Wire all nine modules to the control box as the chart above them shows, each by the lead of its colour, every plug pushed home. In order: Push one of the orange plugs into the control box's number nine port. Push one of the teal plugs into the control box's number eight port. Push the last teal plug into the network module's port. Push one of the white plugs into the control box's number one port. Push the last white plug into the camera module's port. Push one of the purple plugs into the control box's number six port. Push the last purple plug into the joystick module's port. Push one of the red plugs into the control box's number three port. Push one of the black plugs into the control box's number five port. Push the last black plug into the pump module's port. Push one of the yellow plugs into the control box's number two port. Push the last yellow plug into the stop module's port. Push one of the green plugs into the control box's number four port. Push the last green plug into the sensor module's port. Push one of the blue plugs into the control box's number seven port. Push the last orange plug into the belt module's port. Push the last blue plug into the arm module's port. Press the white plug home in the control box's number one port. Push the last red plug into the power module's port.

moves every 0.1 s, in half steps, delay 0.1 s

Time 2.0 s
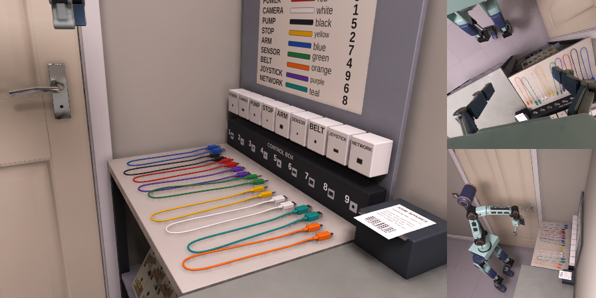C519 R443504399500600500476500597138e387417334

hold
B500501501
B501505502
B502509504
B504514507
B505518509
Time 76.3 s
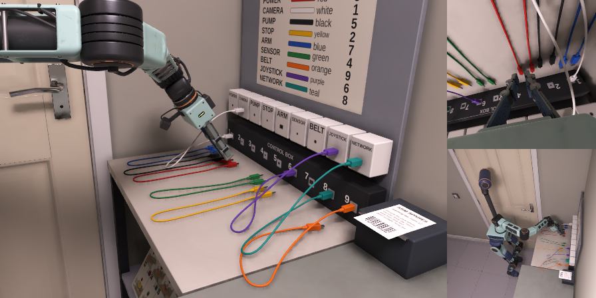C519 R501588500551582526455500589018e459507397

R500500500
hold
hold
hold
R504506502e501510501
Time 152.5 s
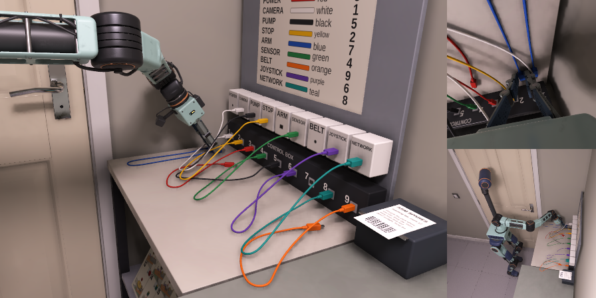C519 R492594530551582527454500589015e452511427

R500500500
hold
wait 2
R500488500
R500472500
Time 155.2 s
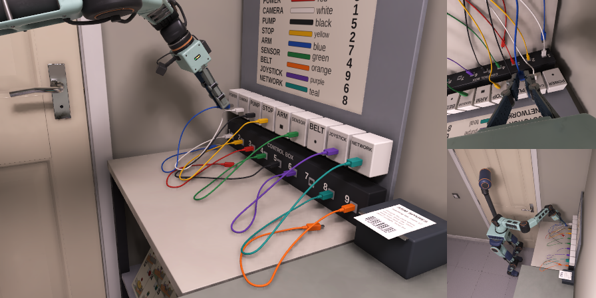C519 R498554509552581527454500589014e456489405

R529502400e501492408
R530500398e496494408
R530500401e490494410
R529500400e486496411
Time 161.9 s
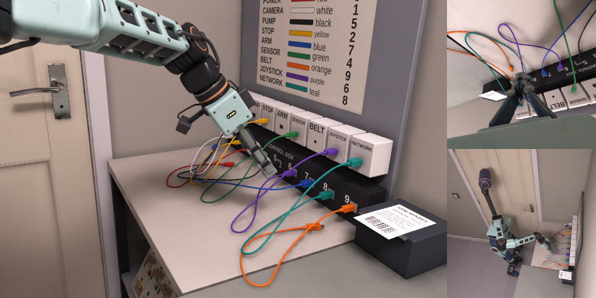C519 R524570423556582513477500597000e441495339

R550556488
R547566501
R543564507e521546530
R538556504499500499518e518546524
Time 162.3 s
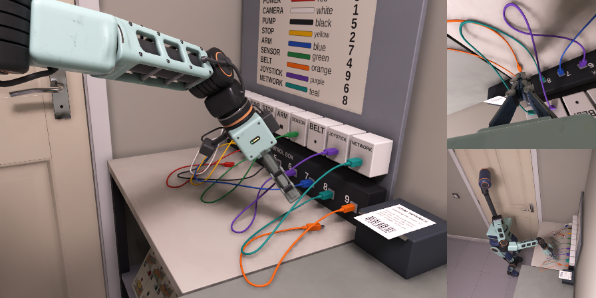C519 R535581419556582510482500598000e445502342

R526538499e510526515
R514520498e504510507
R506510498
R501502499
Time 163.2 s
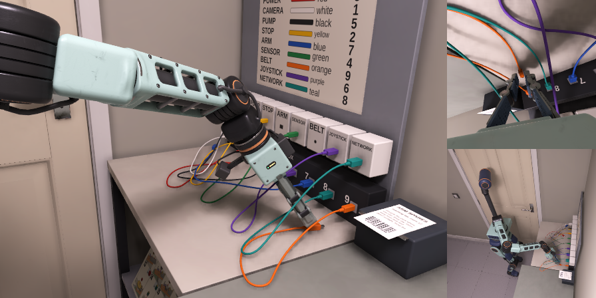C519 R541590419557582510482500598018e447509346

R511518501
R505518503500500500500
hold
hold
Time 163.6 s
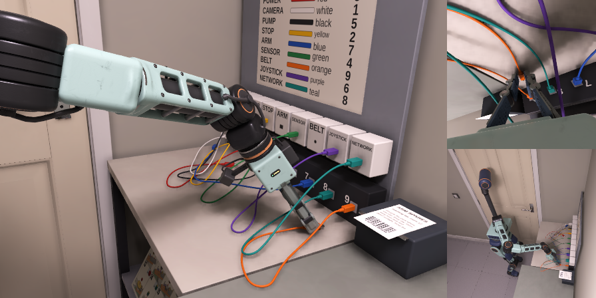C519 R543594419557582510483500599018e448511348

R501500499
R501500499500500500482
R500500500
hold
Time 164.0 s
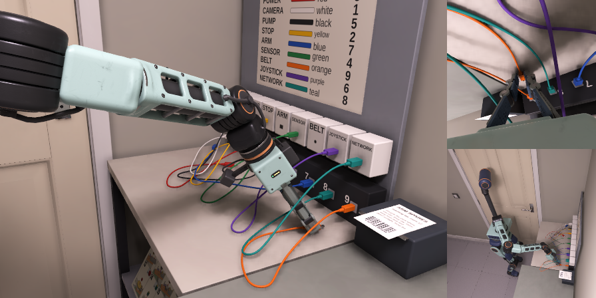C519 R543594419557582510483500599016e448512348

hold
hold
hold
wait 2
R494490500
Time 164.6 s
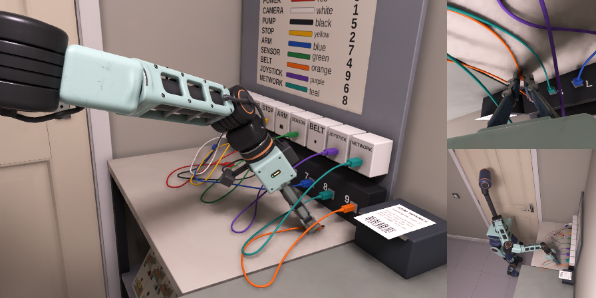C519 R543594419557582510483500599010e448511348

R489478499
R475456496500498500500e487476477
R462438493500496500500
R451424490500494500500
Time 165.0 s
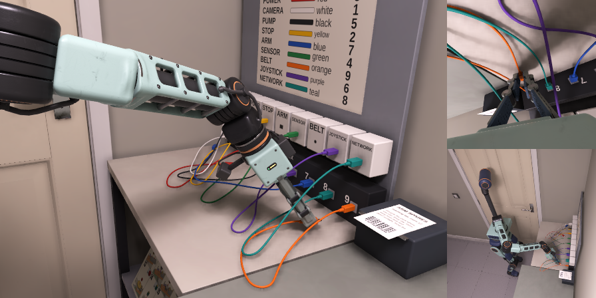C519 R541591419557582510483500599010e447508345

R444418491501492501500e467442460
R441416491500492503500e462448457
R447422491499492501500
R459440493
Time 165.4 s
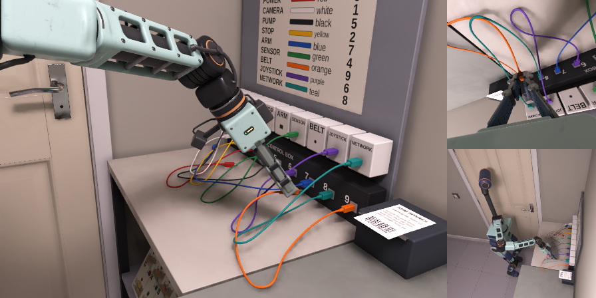C519 R528572417557581514477500597011e439497336

R472462495500496500500
R487480498501498501500
hold
hold
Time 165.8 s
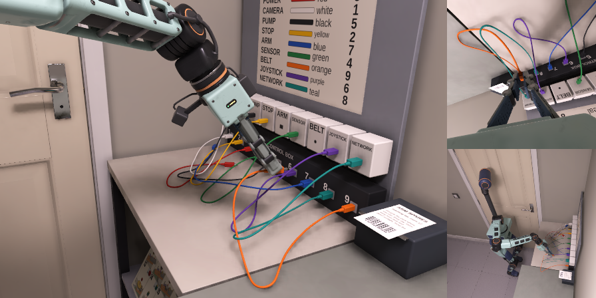C519 R522562415556581515474500597010e435490332

hold
hold
R505494517500496500500
R509486537500492500500
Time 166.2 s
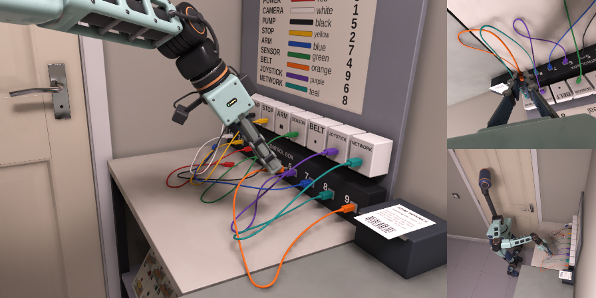C519 R522562416556582515474499597010e435490332

R517478565497486500500e530498537
R523470584499482499500
R525470592500482500500
R528474592500482500500
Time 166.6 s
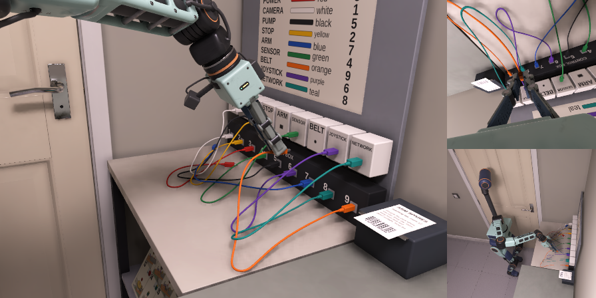C519 R526557431554582521463500593010e441489340

R538494576500486500500e539512562
R547514560501490499500e535528555
R554530543e531534550
R553534530e524534543
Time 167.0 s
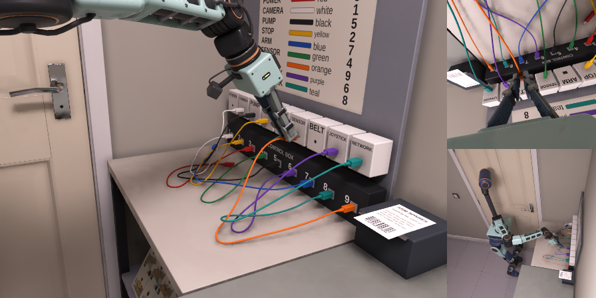C519 R535557447550582526455500589010e449491354

R540524518e517526531
R524512509
R511502504
R506500500
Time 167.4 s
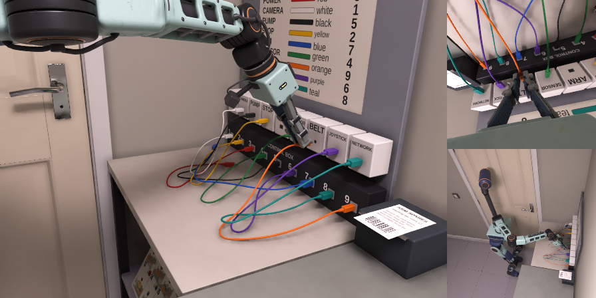C519 R542561451551582526455500589010e453496362

hold
hold
hold
R501500501
R505500503
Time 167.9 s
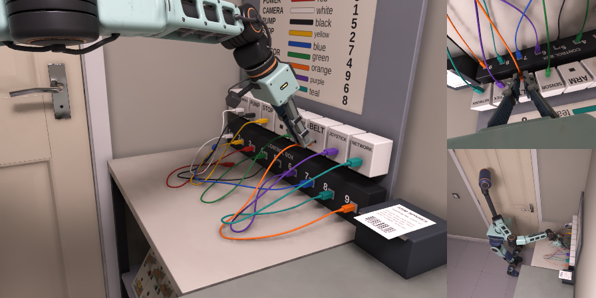C519 R543561451551582526455500589010e454496362

R508500506
R512500508
R515500508
R517500507
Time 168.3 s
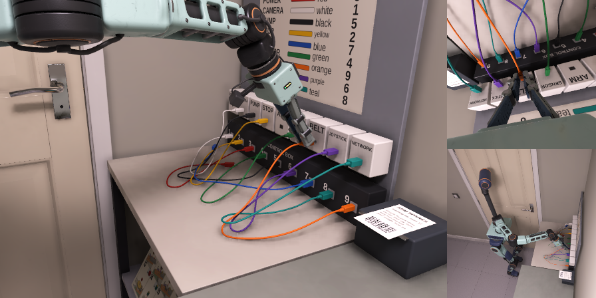C519 R544561452551582526455500589010e454497364

R519500507
R521500508
hold
hold
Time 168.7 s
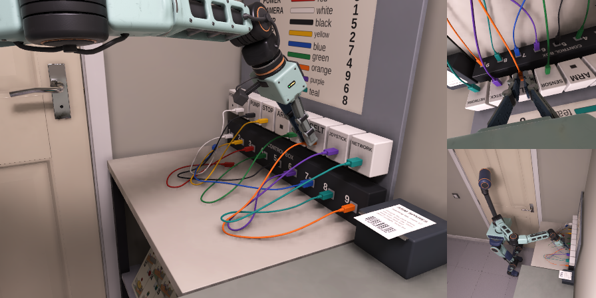C519 R546561453550583526455500589010e455497367

R506500500
R497500497
R496500496500500497500
hold
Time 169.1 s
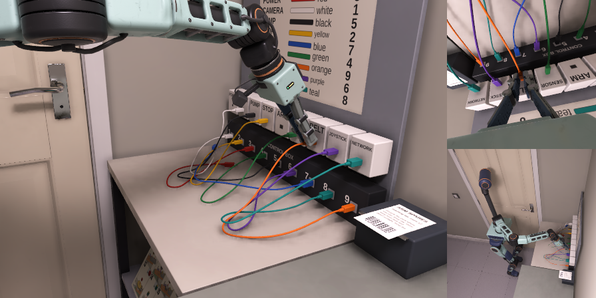C519 R546561453551582526455500589010e455496366

hold
R497500497499500501514
R497500497499500501507
hold
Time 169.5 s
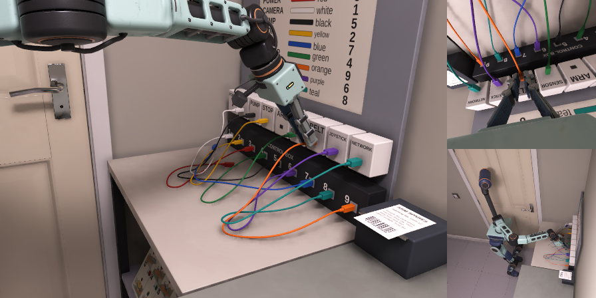C519 R546561452551582526455500589017e455496366

hold
hold
hold
R495490497
R488480492501498499500e494496481
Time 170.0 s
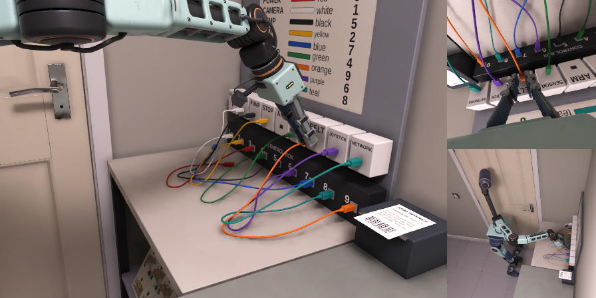C519 R545561452551582526455500589018e455496365

R485474492501490499500
R485476492501480501500
R489484496501472501500
R488492505500466500482
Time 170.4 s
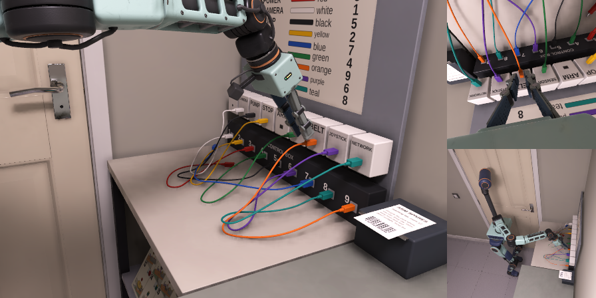C519 R542556451548582532445500584018e453495361

R473500529500468500500e500520494
R454506554500472500500e504516504
R439508573500474500500e505508512
R431510582500474500500e509504522
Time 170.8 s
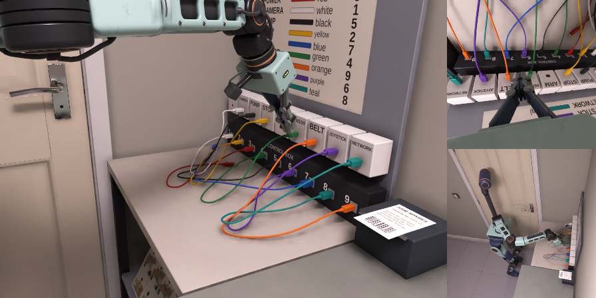C519 R535556459540582542428500569000e453498359

R427510583500474500500e511506528
R427510583500476500500e510508526
R427510583500476500500e512506535
R428510585501476501500e512508538
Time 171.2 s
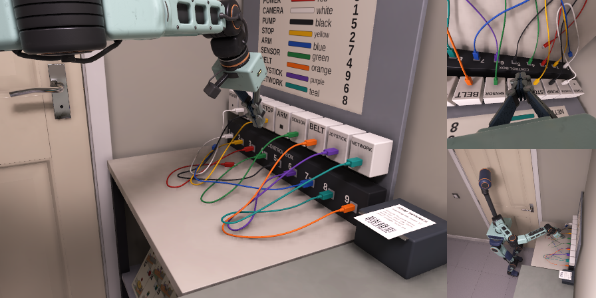C519 R521558474533582548417500556000e455499364

R430510583501476501500e512512540
R428510585500474500500e511508546
R428510585500474500500e511508552
R428510585500476500500e509512553
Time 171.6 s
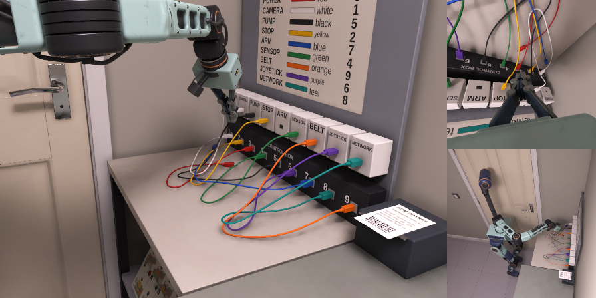C519 R503560495522582553407500537000e457501373

R440518577501480501500e509520556
R454530572501482501500e506520556
R479550564e504528553
R496566556500496500500e504538555
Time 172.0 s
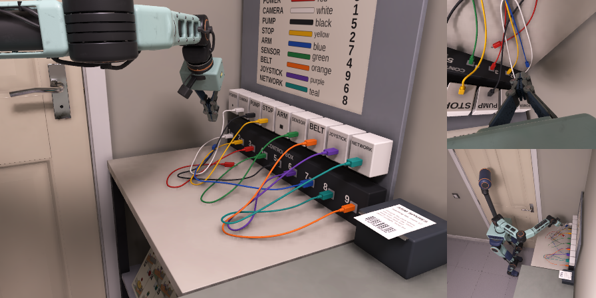C519 R491566512513582556403500523000e459504386

R508572552e499546557
R512576550
R514572549
R511566549501502499522
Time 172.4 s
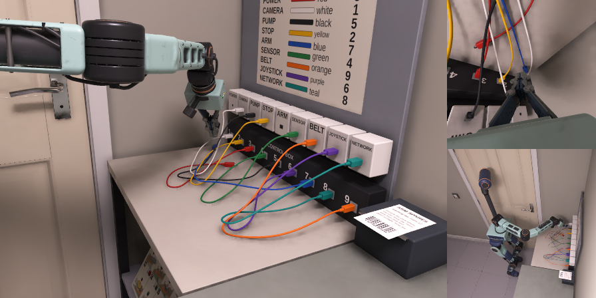C519 R493581524512582556403499522000e459513399

R506546546
R499526541e490520543
R498510531500500497500e492512534
R496504520
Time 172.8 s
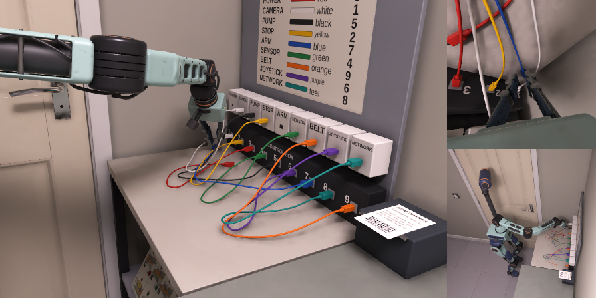C519 R493590533512582556403499523021e457519411

R496500511
hold
R500498503
hold
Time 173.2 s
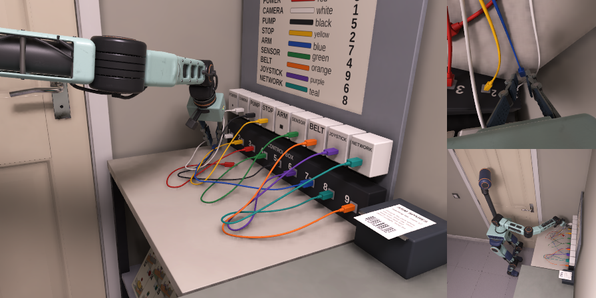C519 R493591535513582556403500523021e456520413

hold
hold
R500508506501496501500
R499516511501492501500
R501520510
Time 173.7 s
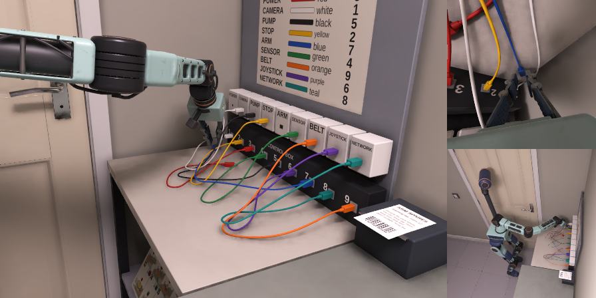C519 R493591536512582556402500522021e456520414

R500518506
R500514503
hold
hold
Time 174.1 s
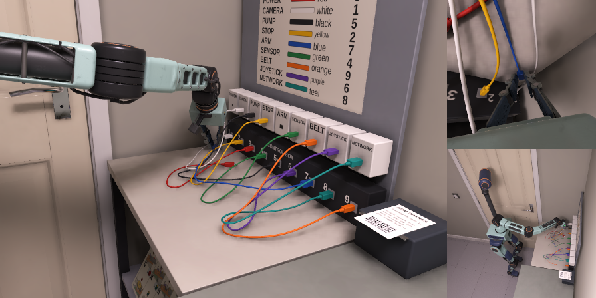C519 R493594537510581557402499519021e455523416

R500502500499500501478
hold
hold
R499502501
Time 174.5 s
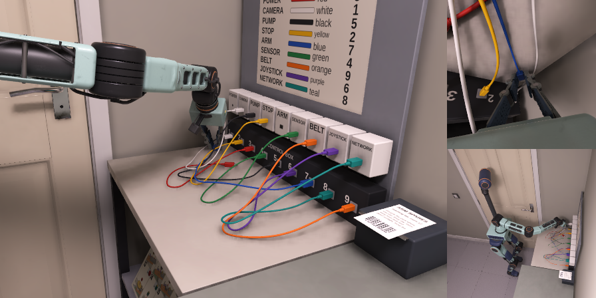C519 R493594537510582557402499519016e455522416

hold
hold
hold
hold
R498498494
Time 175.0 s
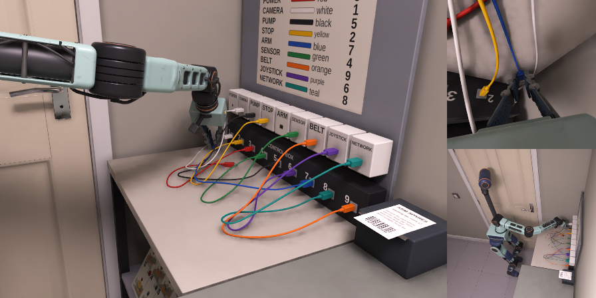C519 R493594537510582557402499519014e455522416

R498492486
R498488470
R497484457500500497500e513492448
R498470449
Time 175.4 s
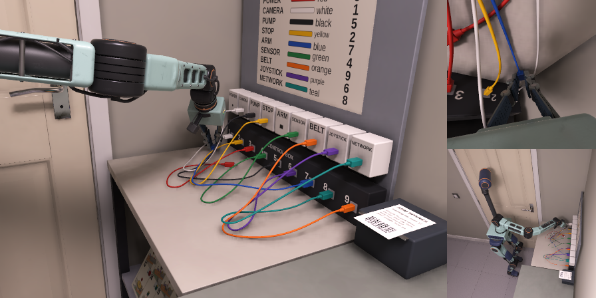C519 R492593533511582557402500519014e456521412

R496456447
R495440449500504503500
R493428453500512503500e507454448
R490416455499520501500e504444451
